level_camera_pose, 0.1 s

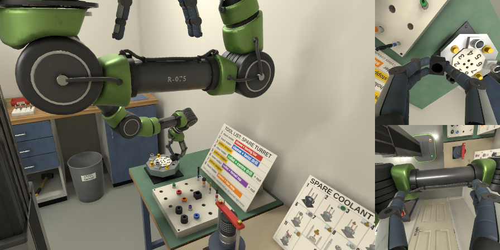R -52 23 497, 0 100 0, 90 0 44, 126, tips 0 -75 146, 12 74 147, -12 74 147. L -59 686 1203, 1 100 -1, -91 1 41, 25, tips 0 21 145, 12 -21 147, -12 -22 146. Base. Camera 1639, 0 39 92, 100 0 0
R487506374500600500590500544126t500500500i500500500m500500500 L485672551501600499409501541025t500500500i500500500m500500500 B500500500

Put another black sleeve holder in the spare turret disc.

L480675560501600499405502532011t500490497i500509498m500507497
